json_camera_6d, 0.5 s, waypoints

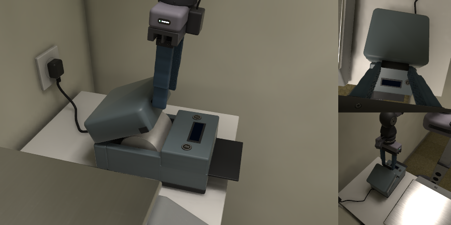R -7 -38 600, -11 82 56, 26 -52 81, 60. Camera 467, 2 -84 -55
{"arm": {"position": [-0.007, -0.038, 0.600], "rotation": [-0.959, -0.237, 0.152, 0.258, -0.522, 0.813], "gripper": 0.060}}

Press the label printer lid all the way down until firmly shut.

{"arm": {"position": [0.015, 0.006, 0.621], "rotation": [-0.966, -0.171, 0.192, 0.255, -0.527, 0.811], "gripper": 0.050}}
